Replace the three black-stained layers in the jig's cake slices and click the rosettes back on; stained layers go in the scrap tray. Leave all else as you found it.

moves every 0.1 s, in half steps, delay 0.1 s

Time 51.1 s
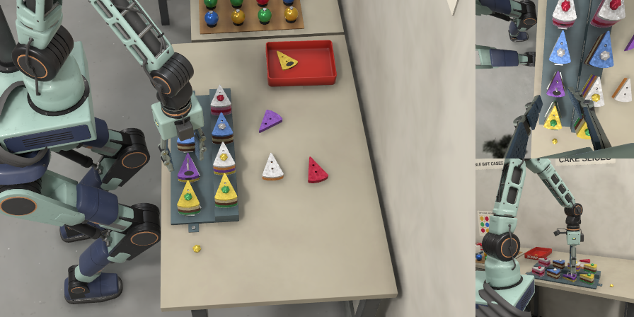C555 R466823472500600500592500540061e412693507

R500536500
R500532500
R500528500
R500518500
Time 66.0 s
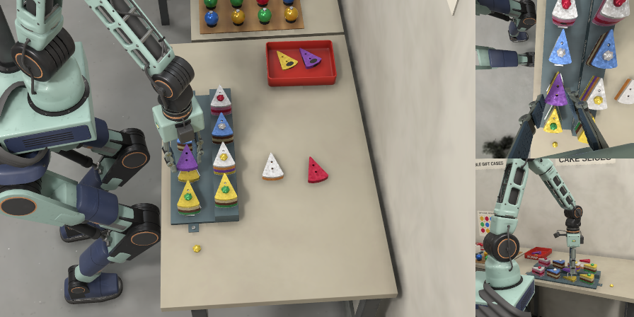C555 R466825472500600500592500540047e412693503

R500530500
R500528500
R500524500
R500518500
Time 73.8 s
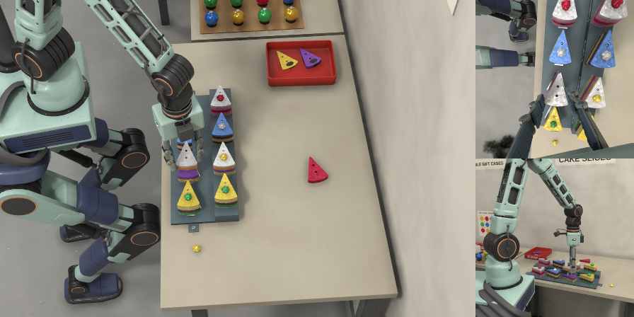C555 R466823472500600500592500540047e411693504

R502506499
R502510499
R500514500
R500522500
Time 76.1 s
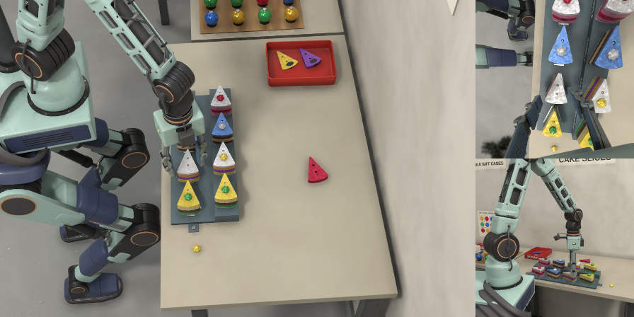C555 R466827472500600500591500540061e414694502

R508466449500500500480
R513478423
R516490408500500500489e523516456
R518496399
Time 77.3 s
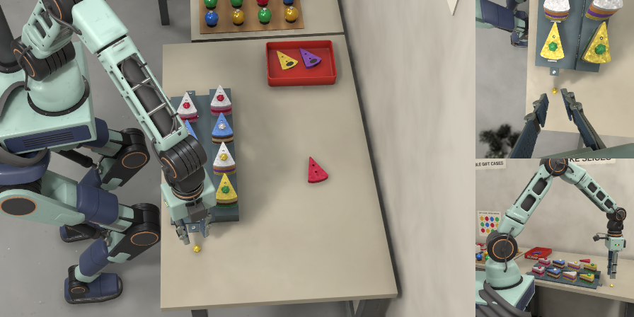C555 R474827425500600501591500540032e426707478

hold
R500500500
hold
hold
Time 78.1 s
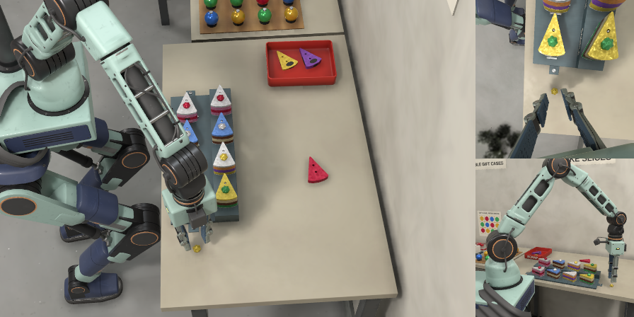C555 R474831424500600500591500540032e427708477

R500530500
R498528501
R500522500
R500514500
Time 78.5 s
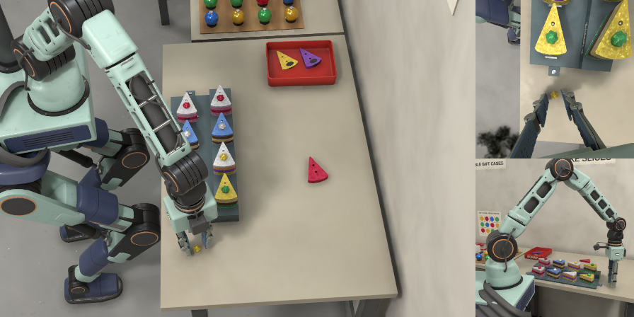C555 R474837424500600500592500540032e430711475

hold
hold
R500500500500500500467
hold
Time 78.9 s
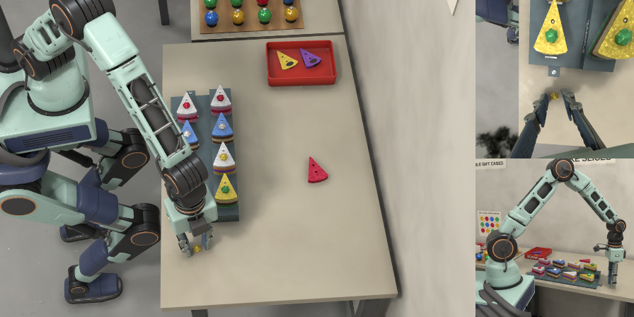C555 R474838424500600500592500540032e430711475

hold
hold
hold
hold
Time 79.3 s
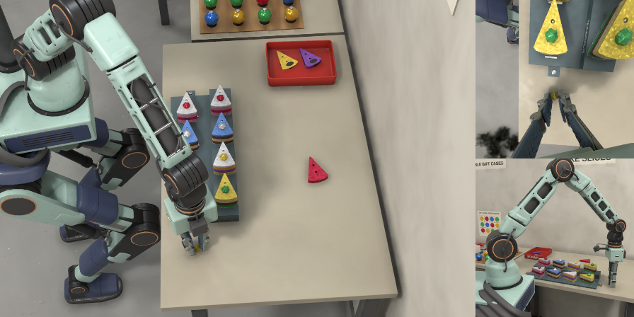C555 R474838424500600500592500540016e430711475

hold
hold
R500494500
R500482500
R499456503
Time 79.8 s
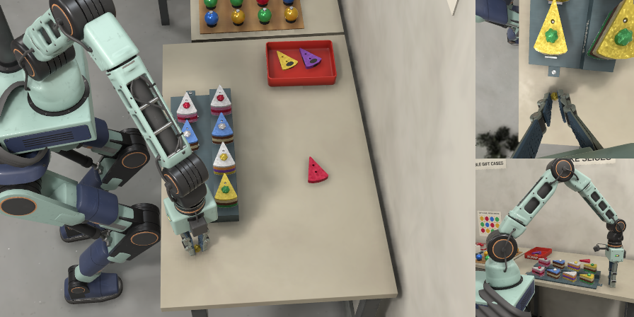C555 R474838424500600500592500540015e430711475

R499432510
R495424535
R491434565
R488458588
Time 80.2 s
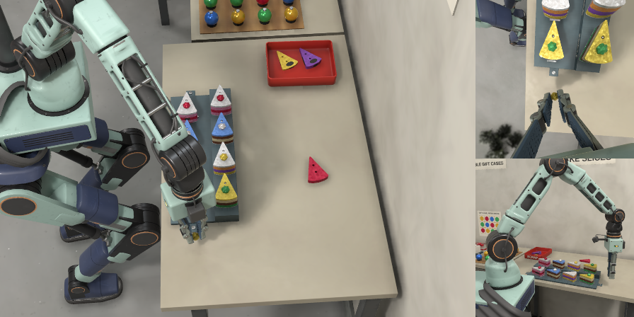C555 R473825427501600500592499540015e425705481

R485480599
R486496603
R485500606
R486502603
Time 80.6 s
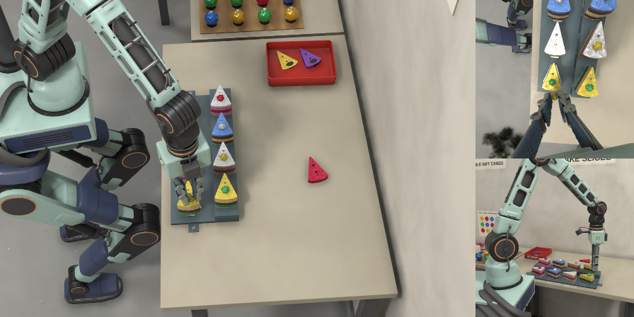C555 R470819448501600499592500540015e417697495

R486502600
R487508586
R492514562
R495518535
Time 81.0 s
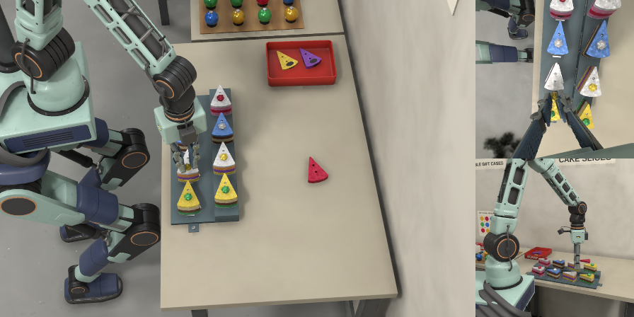C555 R468820469500600499592500540015e411693504

R498516513
R500510500
hold
hold
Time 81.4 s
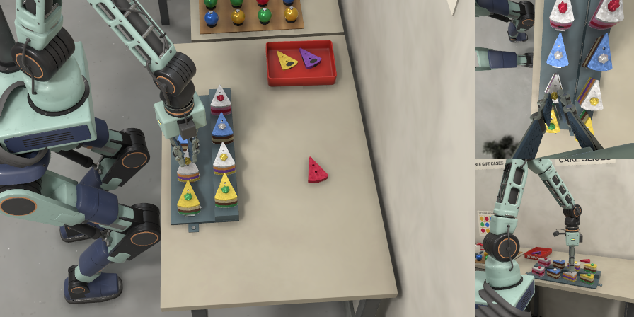C555 R467823474500600500592500540015e411693504

hold
R500502500
R500506500
R499512498
R499514498
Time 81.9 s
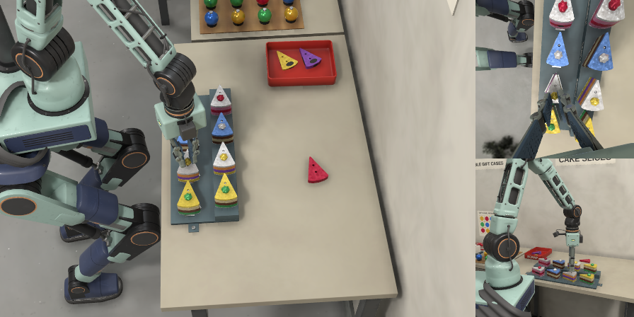C555 R467824474500600500592500540015e412693504

R500516500
R500516500
R500516500
R500520500e510506485
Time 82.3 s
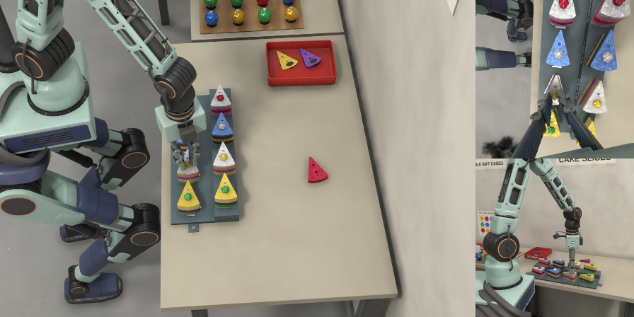C555 R467827473500600500592500540015e414694503

hold
hold
hold
R500512500
R500506500
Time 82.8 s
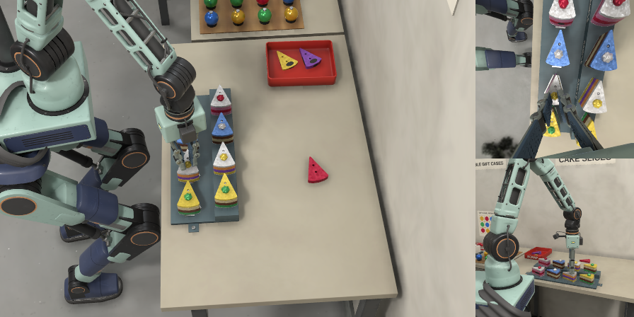C555 R467827473500600500592500540015e413694502

R500502500
R500500500
R502498499
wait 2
R500498500500500500518
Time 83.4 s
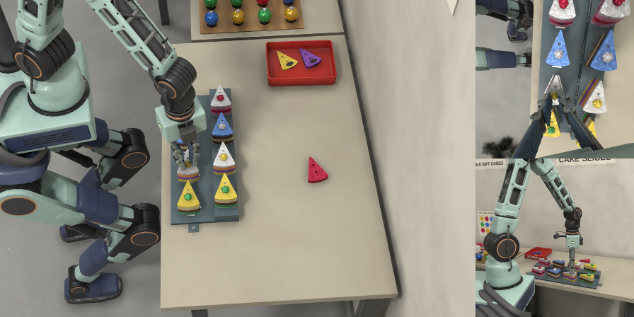C555 R467827473500600500592500540015e413694502

hold
hold
R500500500
hold
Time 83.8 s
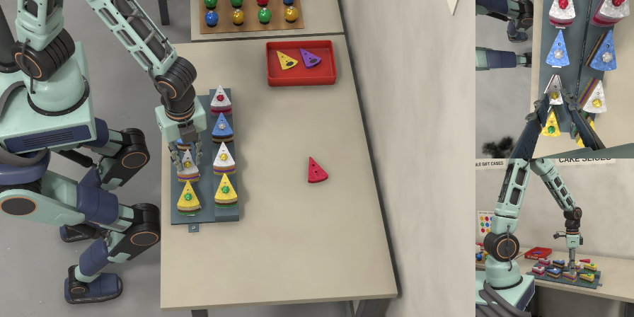C555 R467826473500600500592500540034e413694502

hold
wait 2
R500488500
R500474504
R498470529
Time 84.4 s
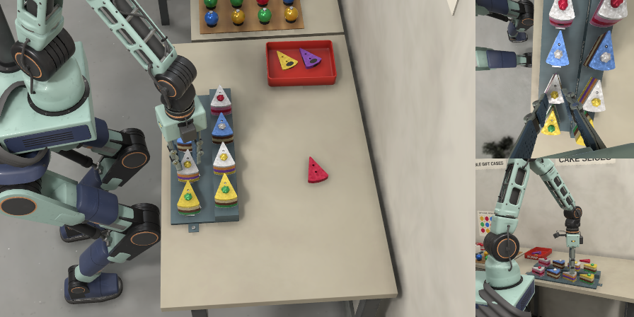C555 R467824473500600500592500540033e412694503

R497474559
R495484586
R495492600
R494498605
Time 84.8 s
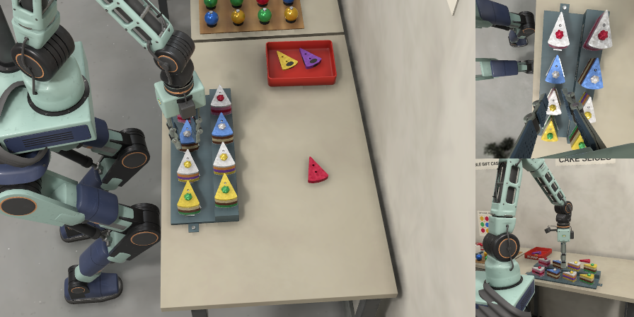C555 R466820488500600500592500540033e406691509

R493500603
R495500602
R496500593
R495500572
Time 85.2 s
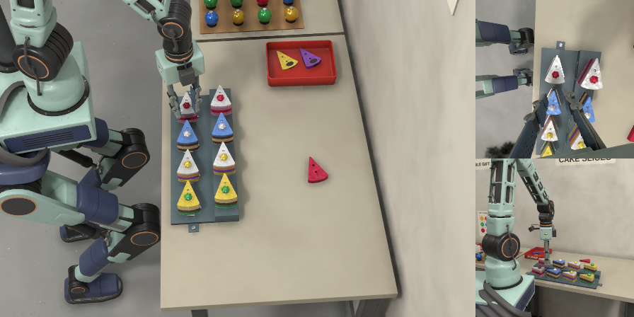C555 R465819510500600499592501540033e401690514

R496500549
R500500523
hold
hold
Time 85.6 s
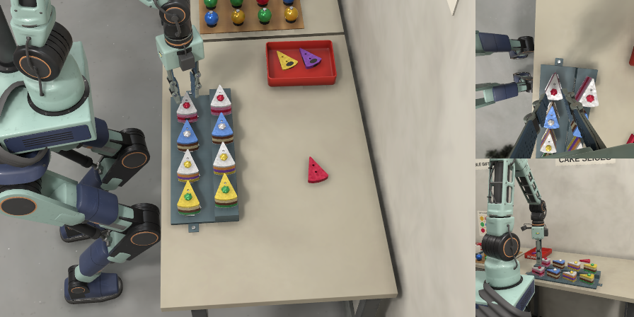C555 R465819519500600499592501540033e401690516

hold
hold
R496516498
R495530496
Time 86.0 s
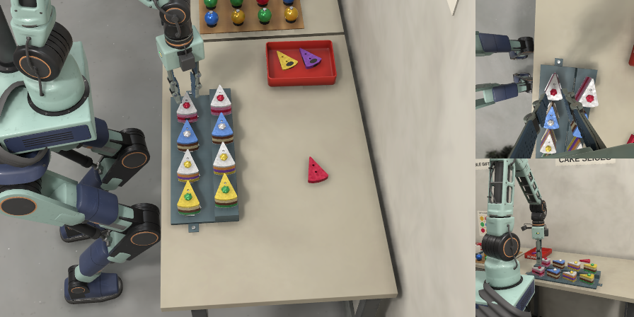C555 R465820519500600500592500540033e401690516

R496534498
R499530498
R500518500
R500508500
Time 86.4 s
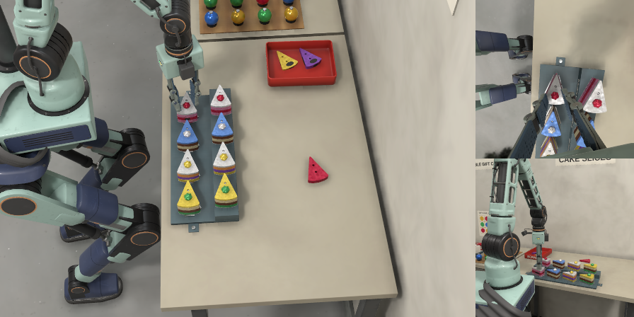C555 R464827518499600500592501540033e406691515

hold
hold
R500500500500500500467
hold
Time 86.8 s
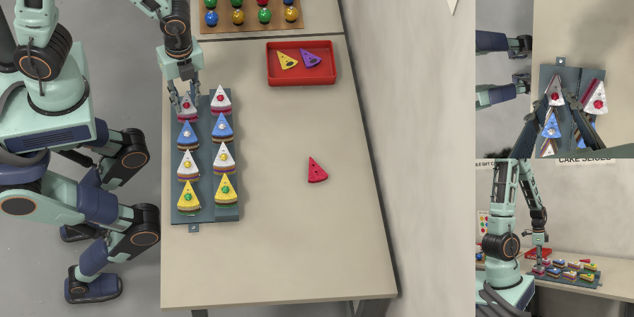C555 R464827518500600500592500540033e407691515

hold
hold
hold
hold
